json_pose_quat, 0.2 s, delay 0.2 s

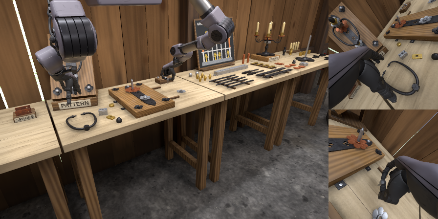R 285 -368 908, 7 3 -100, 94 35 7, 5, tips 14 31 108, 22 58 110, 5 45 63, -12 43 56, -28 40 51. L 160 220 974, 0 0 -100, -88 48 0, 96, tips 15 12 123, 26 -105 124, 5 -106 125, -16 -106 122, -40 -102 103. Base. Camera -821 331 1323, 77 -47 -43, -53 -85 -3
{"right": {"position": [0.285, -0.368, 0.908], "rotation": [0.020, 0.571, 0.820, 0.030], "gripper": 0.005, "thumb": [0.014, 0.031, 0.108], "index": [0.022, 0.058, 0.110], "middle": [0.005, 0.045, 0.063], "ring": [-0.012, 0.043, 0.056], "little": [-0.028, 0.040, 0.051]}, "left": {"position": [0.160, 0.220, 0.974], "rotation": [0.000, -0.510, 0.860, 0.000], "gripper": 0.096, "thumb": [0.015, 0.012, 0.123], "index": [0.026, -0.105, 0.124], "middle": [0.005, -0.106, 0.125], "ring": [-0.016, -0.106, 0.122], "little": [-0.040, -0.102, 0.103]}, "base": [0.000, 0.000, 0.000]}

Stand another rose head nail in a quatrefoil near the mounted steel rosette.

{"right": {"position": [0.209, -0.311, 0.910], "rotation": [0.009, 0.379, 0.925, 0.039], "gripper": 0.000, "thumb": [0.019, 0.046, 0.101], "index": [0.021, 0.044, 0.101], "middle": [0.005, 0.044, 0.063], "little": [-0.027, 0.040, 0.051]}}
